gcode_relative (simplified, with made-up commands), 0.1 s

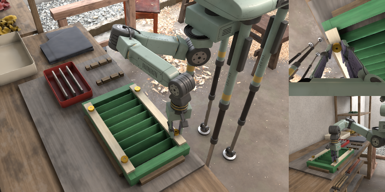R 524 242 101, 0 0 -100, 92 -39 0, 25. Base. Camera 1007 747 981, -39 -59 -71, -83 56 0

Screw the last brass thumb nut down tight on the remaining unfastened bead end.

G91 G1 X-0.4 Y0.0 Z-0.1 A0.2 B0.0 C-12.9 S0.4
